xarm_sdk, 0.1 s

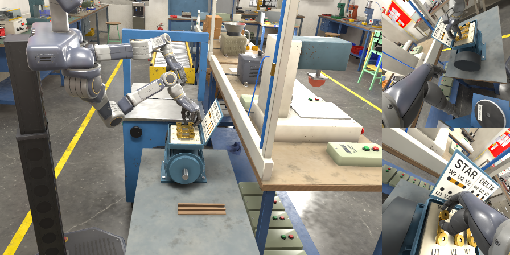R 567 -39 994, -1 1 -100, 82 -57 -2, 27, tips 14 27 124, 24 68 125, 6 68 125, -10 40 57, -21 41 52. L 592 300 1093, 0 0 -100, -34 94 0, 96, tips 15 12 123, 21 -106 124, 4 -106 125, -13 -107 122, -28 -104 102. Base. Camera 10 -1350 1631, 36 83 -42, 93 -37 5
right.set_servo_cartesian([566.6, -39.0, 993.7, -179.1, -0.2, 55.4])
right.set_gripper_position(235)
right.move_thumb(13.8, 26.5, 123.5)
right.move_index(24.1, 68.1, 125.0)
right.move_middle(5.9, 68.2, 125.0)
right.move_ring(-9.9, 40.4, 57.2)
right.move_little(-21.5, 40.7, 51.7)
left.set_servo_cartesian([592.5, 299.8, 1092.8, 179.9, 0.0, -160.0])
left.set_gripper_position(850)
left.move_thumb(15.0, 12.0, 123.1)
left.move_index(21.1, -105.6, 124.2)
left.move_middle(4.0, -106.2, 125.3)
left.move_ring(-12.6, -106.9, 121.5)
left.move_little(-28.2, -104.4, 102.2)
base.move(0.0, 0.0, 0.0)

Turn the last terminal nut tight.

right.set_servo_cartesian([567.6, -40.0, 994.4, -179.3, -0.2, 84.1])
right.set_gripper_position(251)
right.move_thumb(14.9, 24.8, 124.0)
right.move_index(24.2, 67.9, 125.0)
right.move_ring(-10.0, 40.6, 60.0)
right.move_little(-20.6, 39.1, 54.5)
left.set_servo_cartesian([592.8, 299.7, 1092.5, 179.9, 0.0, -159.9])
base.move(0.1, -0.1, 0.0)
